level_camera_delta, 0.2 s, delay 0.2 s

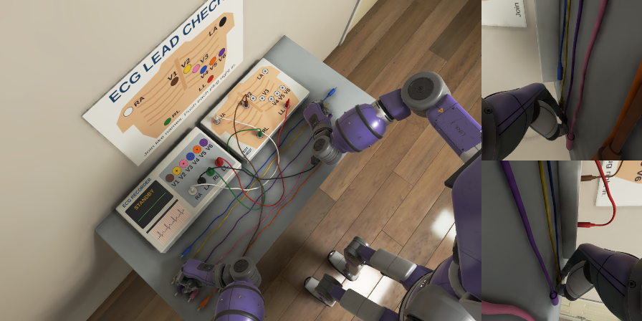R 273 1043 497, 56 57 61, -69 -8 71, 0, tips 13 36 124, 16 58 125, 6 44 68, -10 40 59. L -180 1043 -73, -58 57 -58, 75 8 -66, 0, tips 13 -35 124, 16 -57 125, 7 -44 68, -10 -40 59. Base. Camera 1054, -1 96 29, 100 1 0

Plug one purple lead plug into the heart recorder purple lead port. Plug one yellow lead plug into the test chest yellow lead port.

R500497500500500500501t503520492i504479491m500501495r500502496 L500498500500500500499t504479492i504521491m500499495r500499498 B500500500
